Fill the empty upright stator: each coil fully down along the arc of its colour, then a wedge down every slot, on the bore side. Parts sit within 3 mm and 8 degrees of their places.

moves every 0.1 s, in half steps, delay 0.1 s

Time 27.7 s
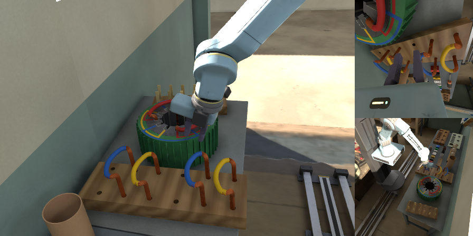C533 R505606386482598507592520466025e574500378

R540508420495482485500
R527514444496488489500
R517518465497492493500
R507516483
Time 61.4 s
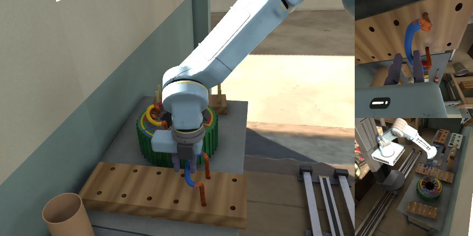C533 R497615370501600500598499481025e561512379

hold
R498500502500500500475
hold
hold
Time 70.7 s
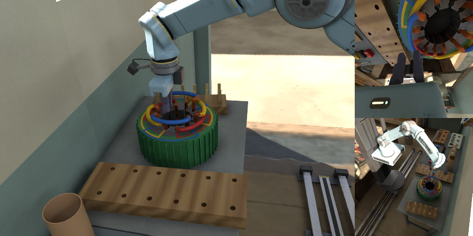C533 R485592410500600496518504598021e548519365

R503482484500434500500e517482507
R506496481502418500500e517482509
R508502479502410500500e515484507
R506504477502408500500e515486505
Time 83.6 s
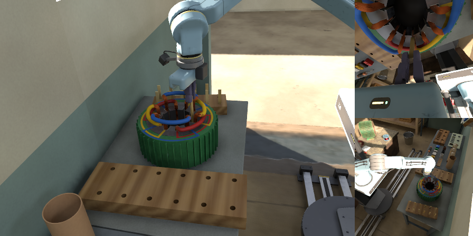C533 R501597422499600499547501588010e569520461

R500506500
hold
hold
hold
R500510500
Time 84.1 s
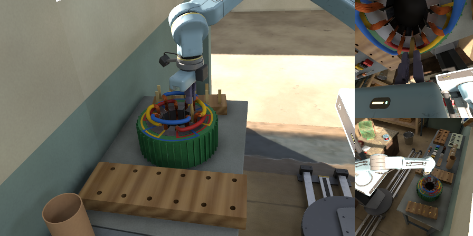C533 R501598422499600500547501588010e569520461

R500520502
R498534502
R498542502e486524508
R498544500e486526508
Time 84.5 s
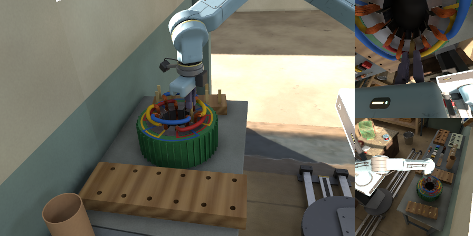C533 R500603422500600499547501588010e567522462

R500540502e489522506
R500528500
R500520500
R498514500
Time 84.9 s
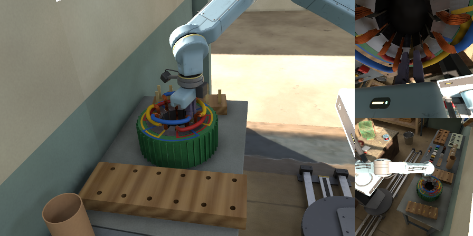C533 R500611422499600500547501588010e565527463

R498508502
hold
hold
R500502502500500500510
R499502504500500500505
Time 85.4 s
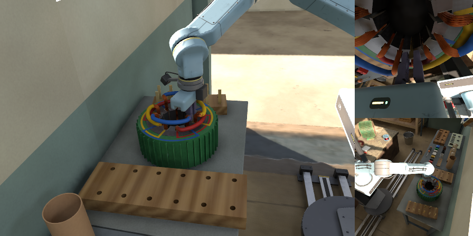C533 R500612422500600499547501588010e564528463

R499500504
hold
hold
hold
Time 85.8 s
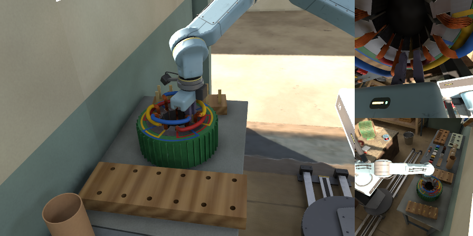C533 R500612423500600499547501588015e564528463

hold
hold
hold
R502484500
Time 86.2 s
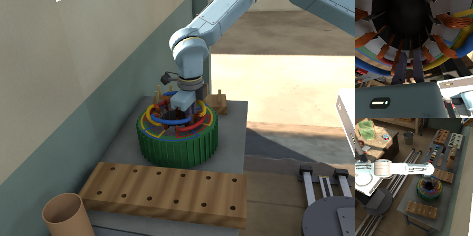C533 R500612423500600499547501588015e564528463

R502466500
R502448502500502502500
R504442509500508500507
R512454533500522500500
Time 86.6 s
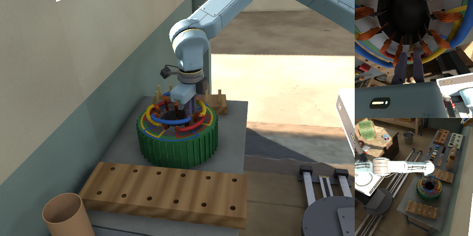C533 R501606423499600499548501588015e567524463

R522476557500538500500
R530494587500556498500e538474548
R537502605500570498500e544474557
R539504615500578500500e548474556
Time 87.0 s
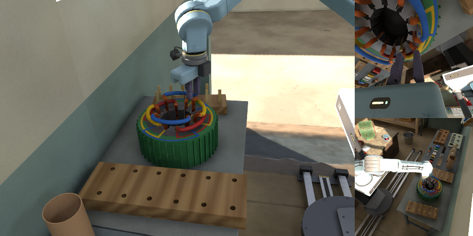C533 R505599435499600500570501571022e574517469

R539504615500578500500
R538506609498574500500
R534510598498566500500
R525528572500550500500
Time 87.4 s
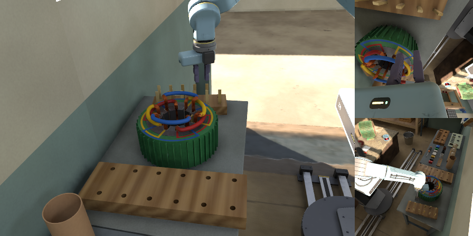C533 R513600460499600500598501521022e584512480

R515546548500534498500
R507552526500518498500
R502546511
R500530502
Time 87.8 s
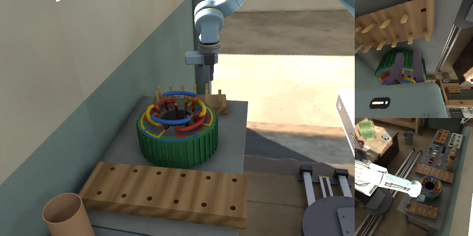C533 R517609472500600499600500493022e586514485

R500516500
hold
hold
hold
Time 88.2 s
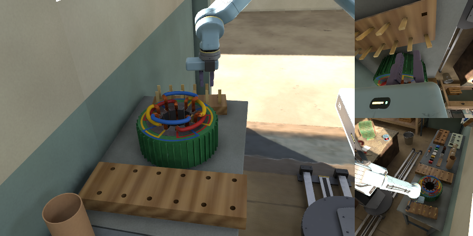C533 R517613472500600500600500493022e584516486

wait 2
R498508500
R498518502
R496526501
R496528501
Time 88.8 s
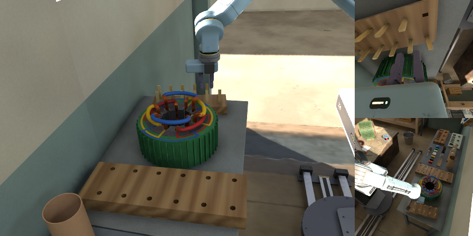C533 R517616472500600500600500493022e584517486

R494520499502500500500
R496512499
R498504500
hold
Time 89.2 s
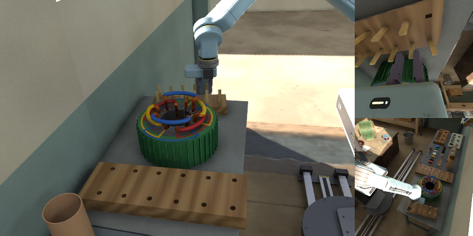C533 R516620472500600501600500493022e581520486

R500500502500500500478
hold
R500500500
hold
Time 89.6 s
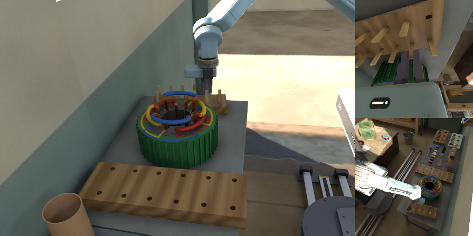C533 R516620472500600500600500493010e581520486

hold
hold
hold
hold
R500484500
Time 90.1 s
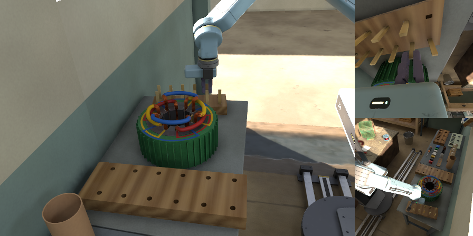C533 R516620472500600501600500493010e581520486

R500464500
R500440500
R500422498e527466495
R498406489500498500500
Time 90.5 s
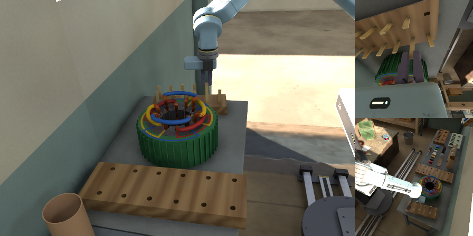C533 R516610472500600501600500493010e584516485

R494400480500494500500
R481408452500484500500
R470426423500474498500
R461440403500468498500
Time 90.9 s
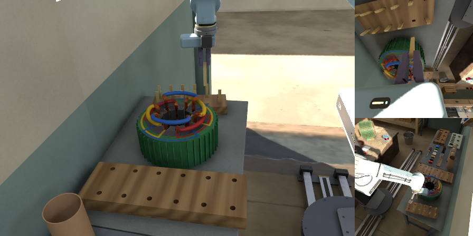C533 R513589465500600501600500501010e589507480

R458448396500466500500
R458466390498462500500
R455486384498460500500
R454498386500462500500e446536443
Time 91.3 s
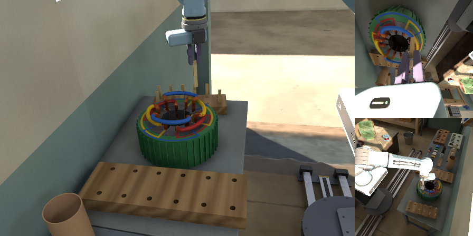C533 R504580441500600500596500528010e581508468

R459504395500466500500
R466524420500472500500
R477544447500480502500
R488556475
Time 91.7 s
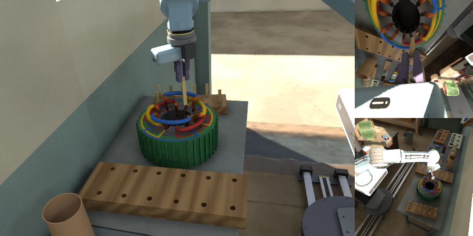C533 R496583421501600500586499550010e570516455

R496556491
R500542500
R502522502500500500500
R502510502
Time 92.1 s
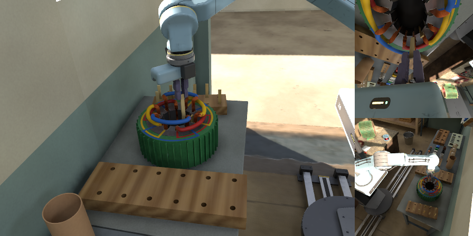C533 R495594419500600500585500552010e567521455

R500504500
hold
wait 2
R500500498
R503502494
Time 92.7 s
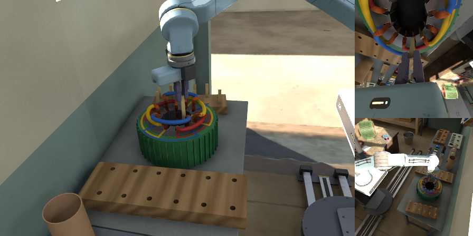C533 R495594419500600500585500552010e566521455

R505504493
R505504493
R503506494502498500500
R503508494
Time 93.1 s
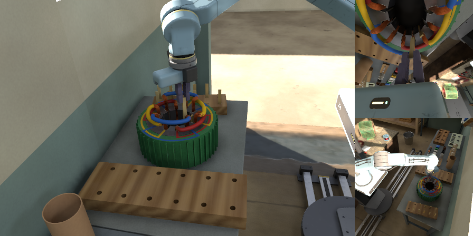C533 R496595418500600500585500552010e566521455

R503510496
R500510500
R500508500
R500506500
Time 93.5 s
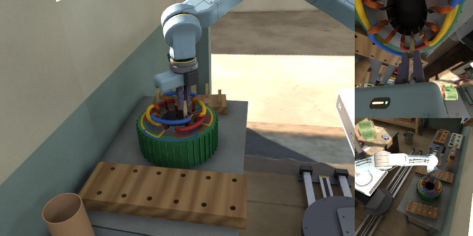C533 R497597417500600501585500553010e566521454

R500504500
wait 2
R500500500
hold
R500506502
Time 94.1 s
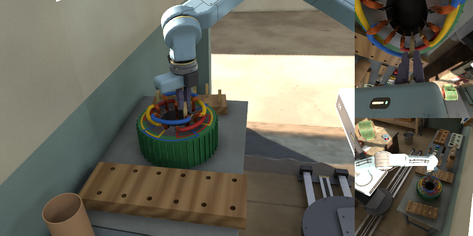C533 R497598417500600501585500553010e566522454

R500514502
R500526502
R500538500
R500544500e488524510
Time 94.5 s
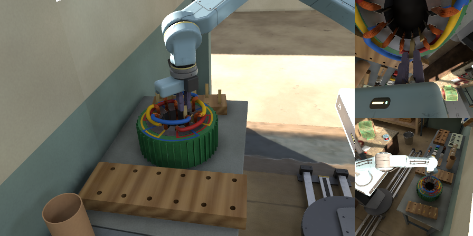C533 R497602417500600501585500553010e565523454

R500542502
R498534502
R498526500
R500516500
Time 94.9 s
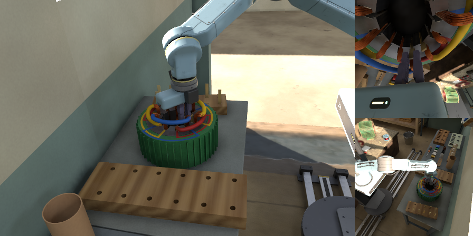C533 R496611417500600501585500553010e562528456

R500508500
R500506500
hold
hold
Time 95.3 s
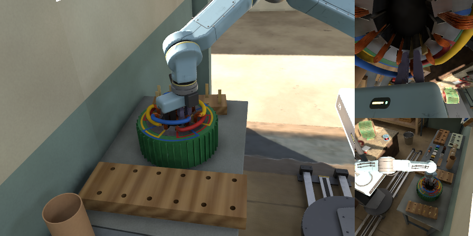C533 R496612417500600501585500553010e562529456

R500500502500500500510
R502500502500500500505
hold
hold
hold
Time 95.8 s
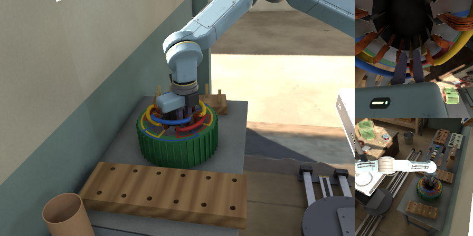C533 R497612418500600501585500553015e562529456

hold
hold
R500484500
R500466500
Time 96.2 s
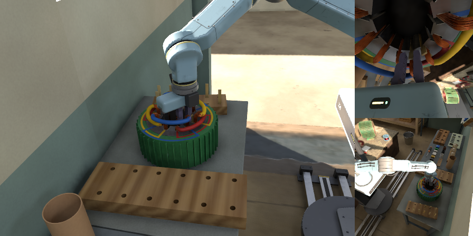C533 R497612418500600501585500553015e562529456

R500448502500502500500
R498442512500504500507
R492456541500512500500
R486476573498522500500
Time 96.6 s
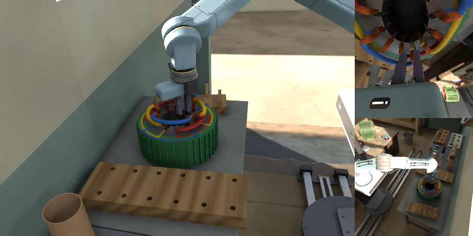C533 R496602419500600501586500552018e565524456

R479494602498532500500
R476500616500536500500e505516550
R475504623500538500500
R474504625500540500500
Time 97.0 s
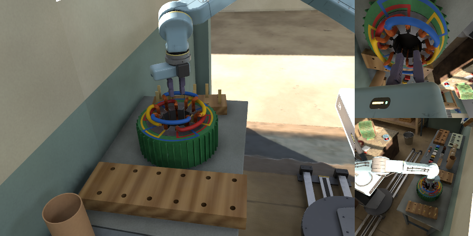C533 R492599439500600500595500532022e567524464

R475504620500538500500
R477510614500536500500
R479526592500528500500
R486542564500520500500
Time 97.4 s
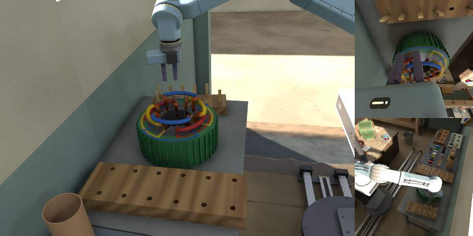C533 R487601465500600500600500503022e566531472

R491550535500512500500
R497546516
R499530504
R500516500
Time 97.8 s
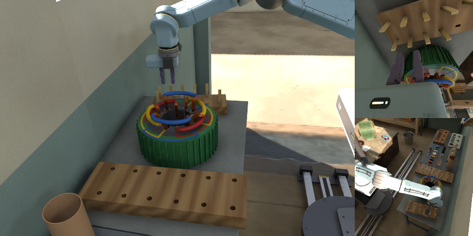C533 R484611475500600500600500493022e564539476

hold
hold
hold
hold
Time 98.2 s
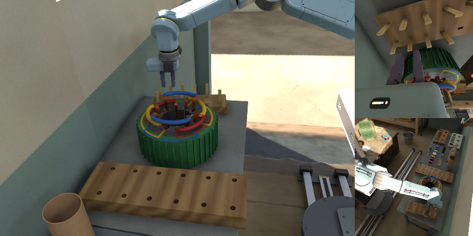C533 R484613475500600500600500493022e564539476

hold
R498508500
R498516500500502500500
R498524500502502500500
R498526500
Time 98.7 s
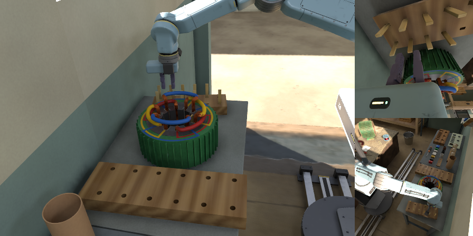C533 R484615475500600500600500492022e563540476

R496524499
R496516501
R496508499
hold
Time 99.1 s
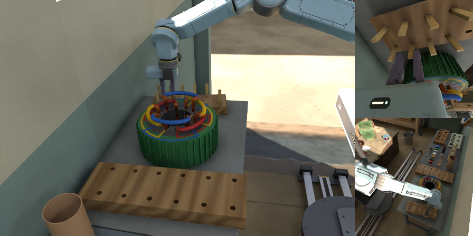C533 R484619474500600501600500492022e562543476

R498500500
R500500502500500500478
hold
hold
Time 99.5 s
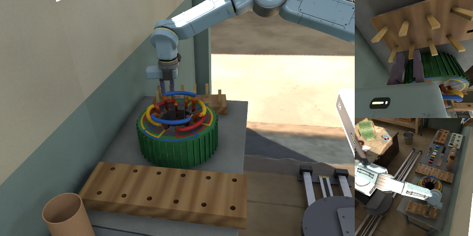C533 R483620474500600501600500492016e562544476

hold
hold
hold
hold
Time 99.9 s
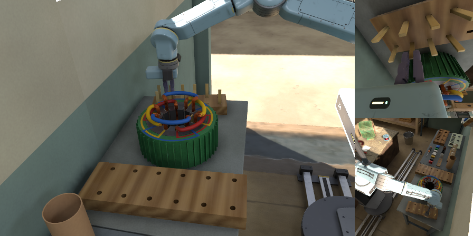C533 R483620474500600501600500492010e562544476

hold
R500484500e503496505
R500464500
R500440500
R501422496
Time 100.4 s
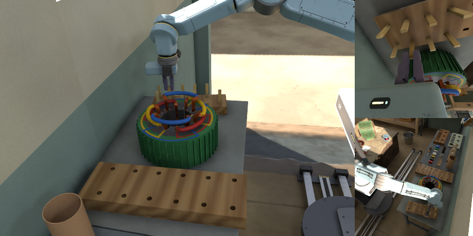C533 R483614475500600501600500492010e562542476

R502404488
R504394476
R506398446500498500500
R510416416500496500500
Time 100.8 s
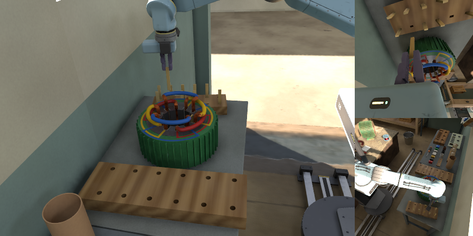C533 R484593471500600501600500492010e565532472

R511438396500494500500
R516456385498494498500e507466454
R515476377498492498500e502478456
R514492374500492500500
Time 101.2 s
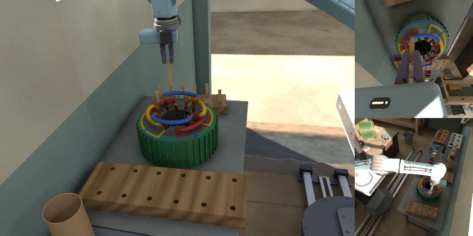C533 R487581448500600500600500497010e567522462

R515502377500494500500
R514508385498494500500
R510526414
R507546442500498500500
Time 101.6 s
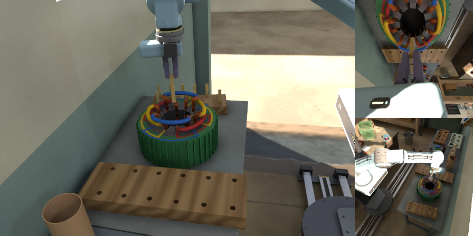C533 R490581422500600500600500502010e567519451

R503556472
R500554492
R500540500
R500522502
